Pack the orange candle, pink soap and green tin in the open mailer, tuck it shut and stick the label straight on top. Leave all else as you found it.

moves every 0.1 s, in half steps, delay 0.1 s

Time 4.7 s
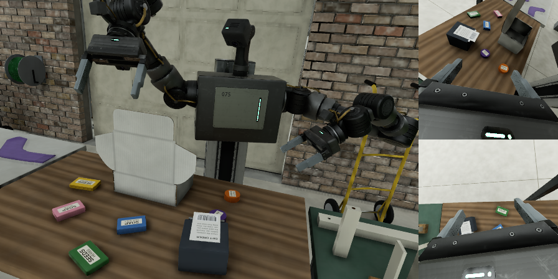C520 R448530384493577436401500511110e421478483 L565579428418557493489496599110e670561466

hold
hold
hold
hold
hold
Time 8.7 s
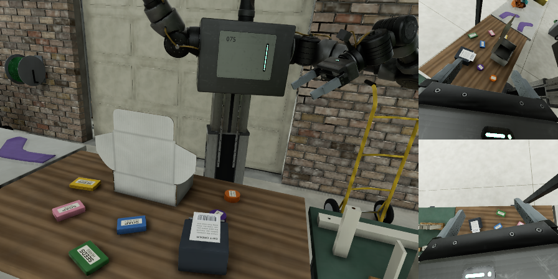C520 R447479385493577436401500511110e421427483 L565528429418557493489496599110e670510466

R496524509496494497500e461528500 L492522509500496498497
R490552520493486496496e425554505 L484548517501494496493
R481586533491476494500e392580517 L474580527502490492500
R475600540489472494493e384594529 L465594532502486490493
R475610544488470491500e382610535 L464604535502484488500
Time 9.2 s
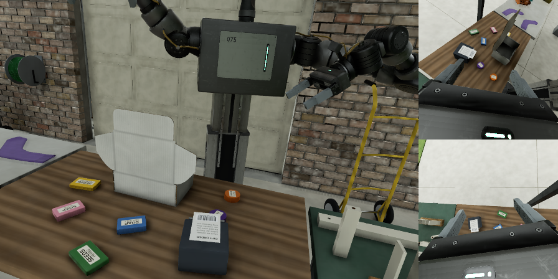C520 R446489389501574433400502500103e410435484 L562538432421560490484496599099e669514466

R478610547488470491496e390624538 L466604536502484490496
R480612547489470494500 L470606537502486490500
R480612547490470498496 L470608537502486490496
R479614545492470500500 L468608536502486488500
R477616544494472501497 L466606536502484488497
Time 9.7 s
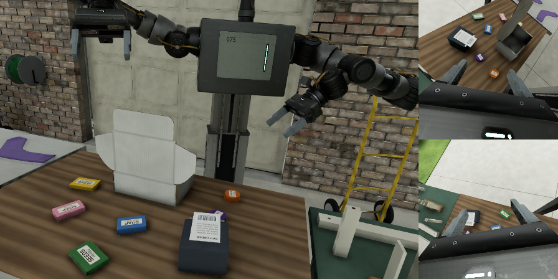C520 R440515400521567429403505476095e385464493 L554563441428566481472496596091e664528465

R475618544494474501500 L466606536502484488500
R473616541496474501500 L468606536502484490500
R476618538496474501500 L468606536502484490500
R477618534496476501496e496658556 L470606539502484490500
R476622528498478502500 L468606536502486488500
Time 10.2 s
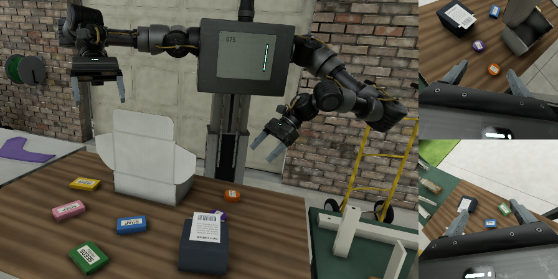C520 R434543409536564432410503456088e375502505 L546588449437573474459497591088e653547465

R474622519499478504500 L468606536502486488500e453584541
R479622502499478504500 L468606536502484490500e456586554
R482622488501478504500e504520489 L472604537502484490500e461588570
R485610474503482507500e505512464 L477584530502488492500e469574569
R485598466505484507497e515542456 L483562521501492494500e478552559
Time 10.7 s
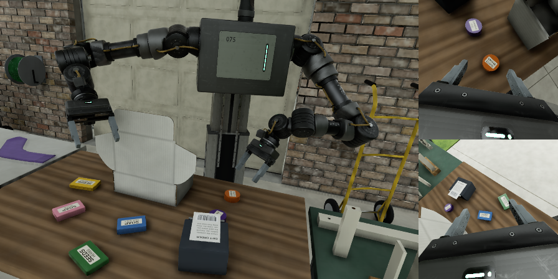C520 R429571411546564439420501440088e376522512 L538612458446578468449499586088e642568476

R486594458505486507497e529574447 L489540512501494496500e486532540
R490602449507484507497 L494522507
R492606439507484507500
R496606432508484510500
R496604430508486510500
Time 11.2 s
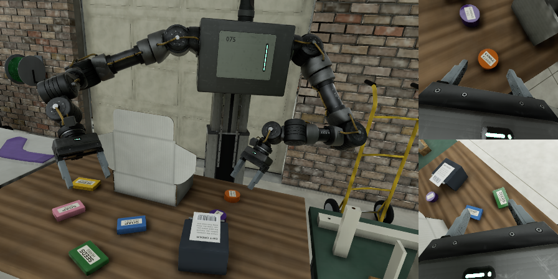C520 R426595399550569448428500431085e383537498 L536619460450580467446500584088e638575485

R495604427508486510500
R493596435508486510500
R493580445507488507500
R494554462505492507500
R496528481
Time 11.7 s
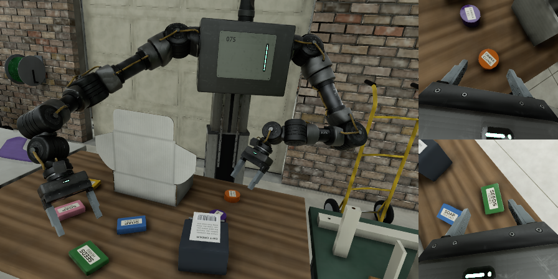C520 R426617384551575459437500422085e399546473 L536619460450580467446500584088e638575485

R497508493
hold
hold
R515528487500502500500
R530552472
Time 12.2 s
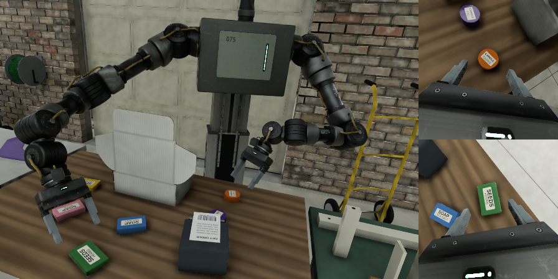C520 R425619383550576460437500422085e403546468 L536619460449580467446500584088e638575485

R542564466e558512449
R533550470500502502467e546506456
R520532484e526502473
R509516494e513502486
R502504498500500500500e505498495
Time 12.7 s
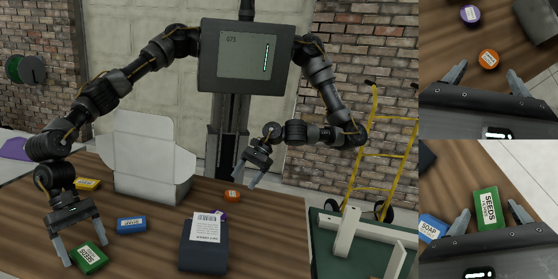C520 R432631377550577459437500423077e413548459 L536619460449580467446500584088e638575485

hold
hold
hold
hold
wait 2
R500480500
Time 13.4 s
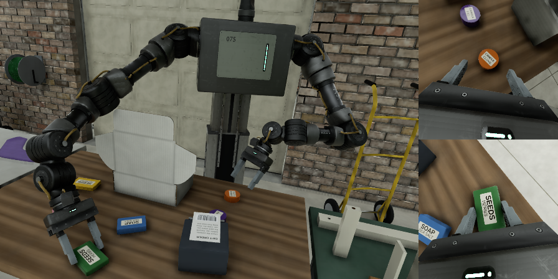C520 R432631377550577459437500423057e413548458 L536619460449580467446500584088e638575485

R497460504
R490434520
R479420541498498500500
R467412563496498499500
R458414577494496499500
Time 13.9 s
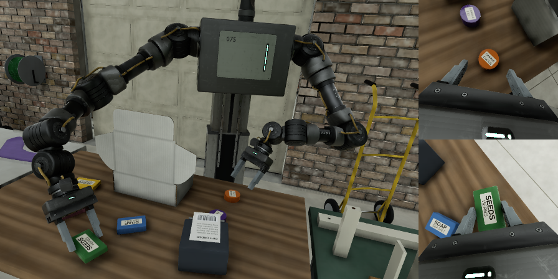C520 R431623378549577459437500423057e404545466 L536619460449580467446500584088e639575485

R454420584
R454420586496496499500
R453422588496498499500
R453422588494498501500
R453424590
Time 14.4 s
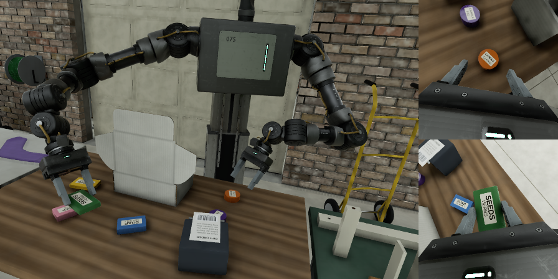C520 R420602398550575457438496421057e385533488 L536619460449580467446500584088e639575485

R453424588496498501500
R455426589
R457428591498496502500
R460430594
R462432596498498502500
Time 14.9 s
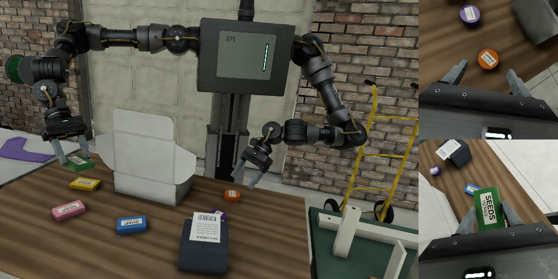C520 R410585420549575455439493421057e375500506 L536619460449580467446500584088e638575485

R467436601498498502500
R476442607e526390552
R491452614498496500500
R502462617
R518472620500496498500
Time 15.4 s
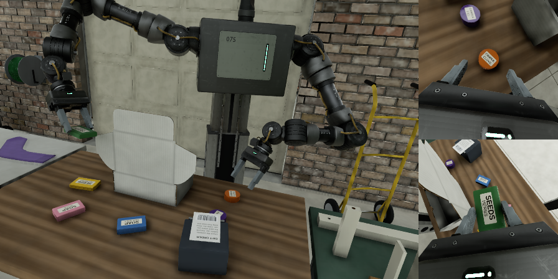C520 R403571444549575455441491420057e380468516 L536619460449580467446500584088e638575485

R531482617502496498500
R549496610502494498500
R564512597503496496500
R582532570
R595550542505500497500
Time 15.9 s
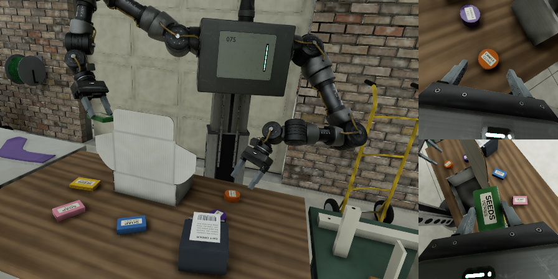C520 R412567470551575457443492418057e386456525 L536619460449580467446500584088e638575485

R600564510
R599570488506500499500
R596574471504502499500
R594574462504504499500
R592574458504504499500
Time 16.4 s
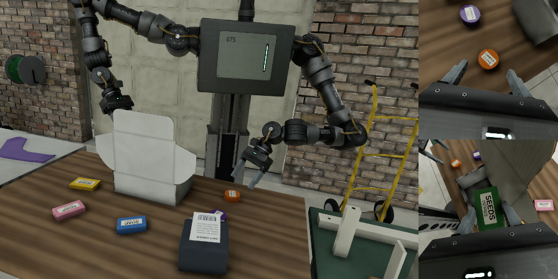C520 R434582473552575459443495418057e378472520 L536619460449580467446500584088e638575485

R589572455504502499500
R589572453504502499500
R587572455504504501500
R576562460504504501500
R557546471
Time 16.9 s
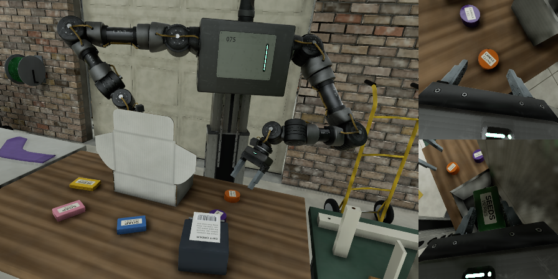C520 R455599462552576461441499420057e374505509 L536619460449580467446500584088e638575485

R534526485
hold
R502500498
hold
hold
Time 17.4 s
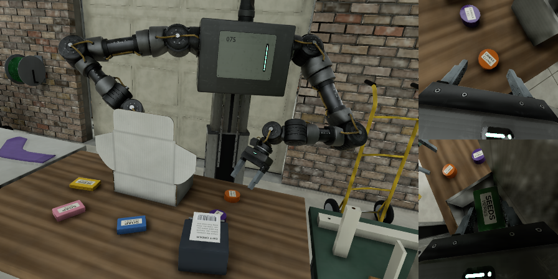C520 R463605458551577461440500420057e376518505 L536619460449580467446500584088e638575485

R500528500 L489516494
R500558500 L478534487
R500590502 L469548481
R498602502 L468548479
R498594502 L473542482
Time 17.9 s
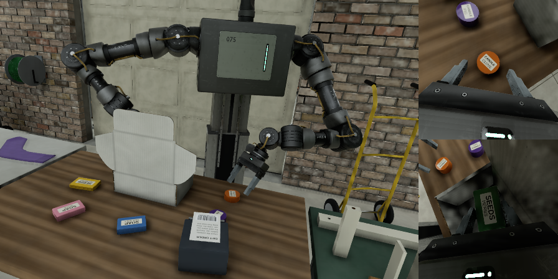C520 R463617458551576461440500420057e378525504 L532626458450580467446500584088e636578486

R500572500 L480530488500500500464
R500544500 L489518494
R502524500502500500515 L495510497
hold
hold
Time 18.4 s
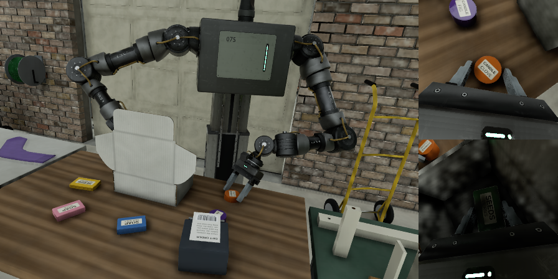C520 R463630458551577461440500420062e382536504 L528631455449580467446500584063e631580487

hold
hold
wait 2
R500472500
R498442502
R498406500
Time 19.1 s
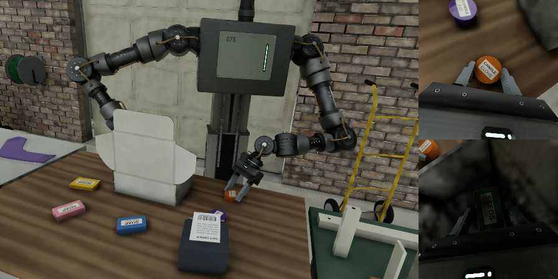C520 R463629458551577462440500420072e382535504 L529631455449580467446500584057e631580487

R495392503500500500503
R474394515500502500500
R447412530500504500504
R419442547500508498500
R403470555500508498506
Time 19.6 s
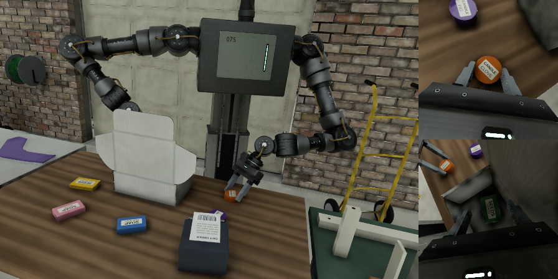C520 R458607461550577461439500421079e376515507 L529631455449580467446500584057e631580487

R392488557502508498500
R387498554502508498508
R386506548
R383516541502506500509
R386524517502506500500e502486511
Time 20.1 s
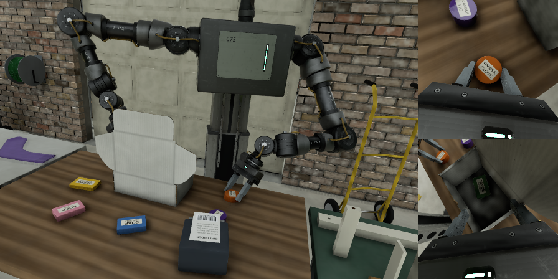C520 R434603473549577459434502425093e374492512 L529631455449580467446500584057e631580487

R390532489502506500504
R402536451500506500500
R416536423502506500503
R430534402500506500500
R438530393500506502500
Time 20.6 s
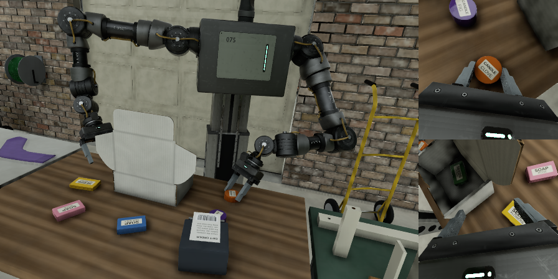C520 R409610469547577458431503428109e374494513 L529631455450580467446500584057e631581487

R447528389
R452526386498504502500
R456526385
R462524388497502504500
R469518402497502504500
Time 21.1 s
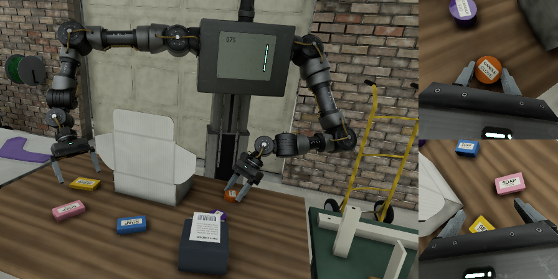C520 R396617443546577455428503430109e375508508 L529631455449580467446500584057e631581487

R477514424497502504500
R486508458
R495504483
hold
hold
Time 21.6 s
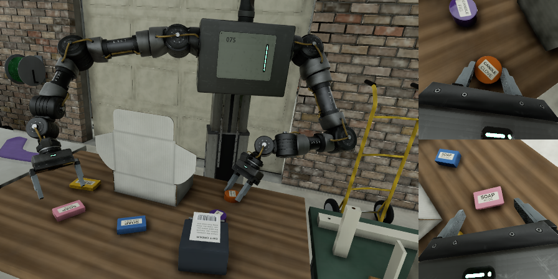C520 R391620428545577454428500431109e377519503 L529631455449580467446500584057e631581487

hold
R515526485
R528550471
R538562463
R529550467500500500468
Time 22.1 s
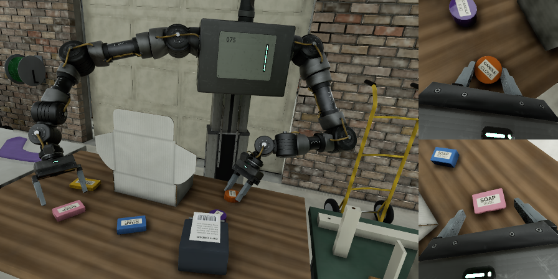C520 R395625424544577454428500431109e378523500 L529631455449580467446500584057e631581487

R519532479
R510516492
R502504498
hold
hold
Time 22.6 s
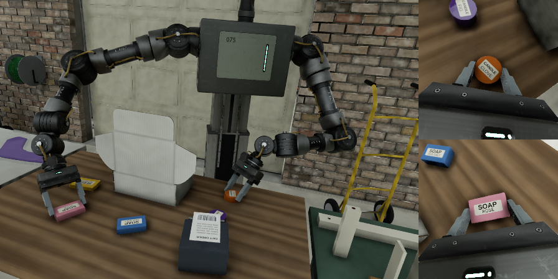C520 R398631421545577454428500431081e381531496 L529631455449580467446500584057e631581487

R500502500500500500495
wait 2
R502484500 L500480500
R504464499 L502460498
R524438493498498500500 L519436488500496500500
R548428487498496500500 L541426478500494500500
R576428479500494500500 L567424463500492500500
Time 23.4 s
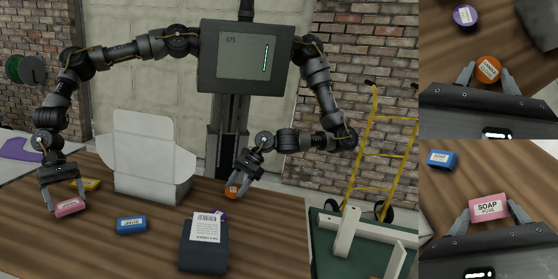C520 R399626421545577454428500431081e380526498 L529625455450580467445500584056e632579484

R593436474500492500500 L581428455500490500500
R604442470500492500500 L590432449500488500500
R606446473500492500500 L592432450500488500500
R607446475500492500500e507498475 L593430448500488500500
R606446479e508498471 L592430450502488498500
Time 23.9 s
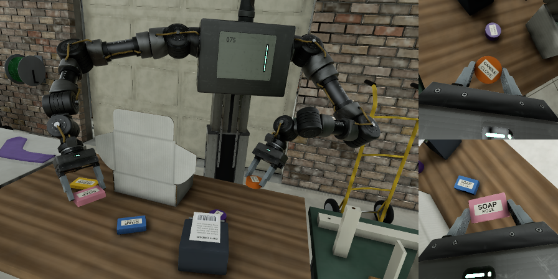C520 R420611415547577456432500427081e379521497 L547608445452579463439500579056e644565474

R608446480500494498500e510504469 L593430448502488498500
R610450482500494498500 L590434451500488498500
R610450482500492498500 L576442457500490500500
R608450483500494500500 L558456467500494500500
R607448485500494500500 L535474481500496500500
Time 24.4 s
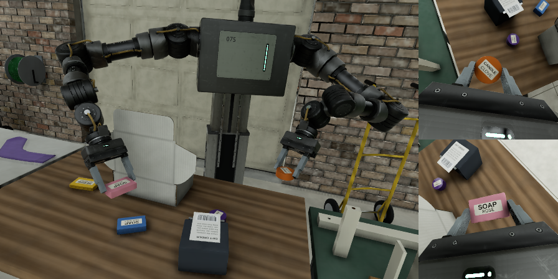C520 R445599410549577459436500423081e381523489 L568593433456580459432500573056e659547471

R609450488
R611450488500494500500
R609450488
R608448490500494500500
R609448494
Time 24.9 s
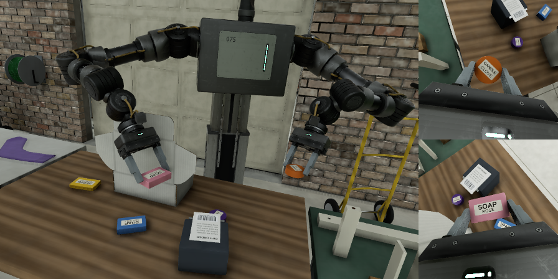C520 R470588406551577461439500421081e389528475 L572589431457580458430500572056e662543471

R611448498500496500500
R611450505
R610452511500498500500e572492417
R607452516500498500500
R590458517
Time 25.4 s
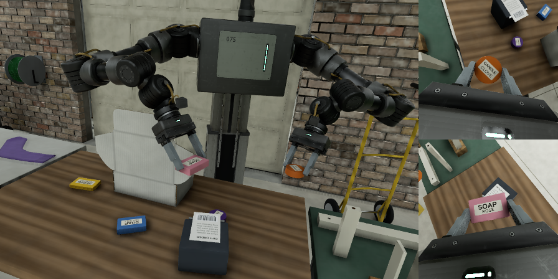C520 R496576406552577462441500420081e404530456 L572590431457580458430500572056e662543471

R571466513
R539482508
hold
hold
hold
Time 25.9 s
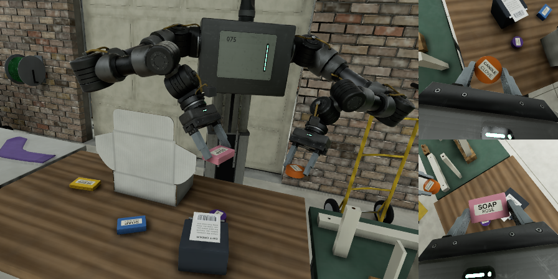C520 R511569408552577462441500419081e416527445 L572590431457580458430500572056e662543471

hold
hold
B494500506
B482500515
B469499527
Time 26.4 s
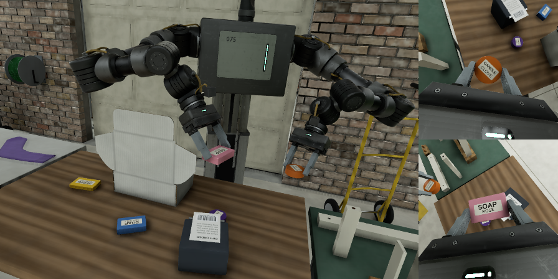C520 R511570409552577463442500419081e416527445 L572590431457580458430500571056e662543472

R504492511 L502494511 B457499536
B447498545
B439497552
L499498504 B435497557
R500500500 B432497559
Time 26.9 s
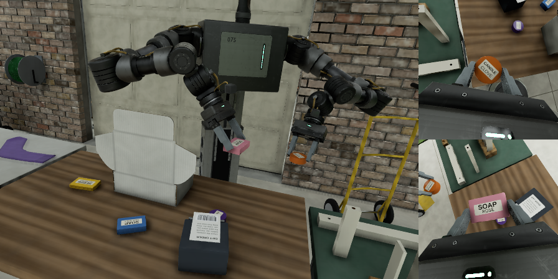C520 R527569430557577470453500412081e427527452 L584590460463580452421500561056e667543513

B432497558
L500498502 B435497558
B441497552
R498500498 B450498544
L499502494 B459498535
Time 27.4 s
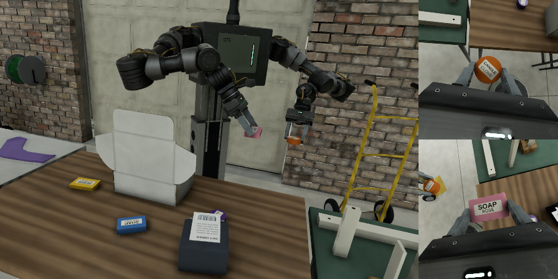C520 R544569465562577482472500404081e442527465 L594589507474580446410500544056e664543575

R497502493 B471499524
L497502493 B484499514
R499502494 B495499501
B501499491
B503499480
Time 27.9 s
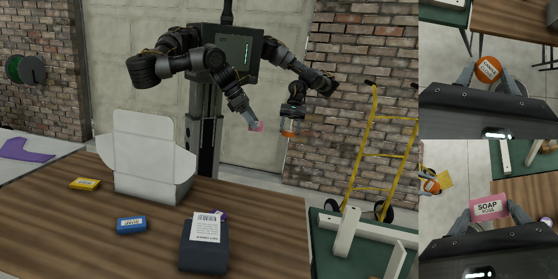C520 R547569479563577487480500402081e446527472 L594589524478580444407500537056e659543597

R498500500 B504499469
R493498503 L496496501 B504499459
B505499449
B506499440
L498500498 B507499432
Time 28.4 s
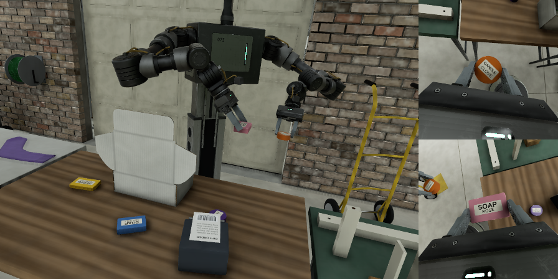C520 R532569473561577479468500405081e431527479 L584589513471580447412500548056e658543577

R498500498 B508499427
L498500500 B508499421
B508499418
B508499418
B508499417
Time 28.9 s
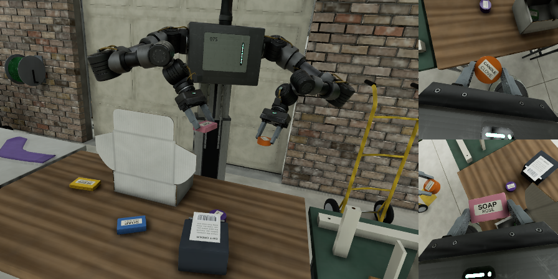C520 R497569469553577464444500417081e401527502 L557590493458580457428500569056e646543536

R500500502 B508499418
B508499420
B508499425
B507499431
R502498500 B505499439
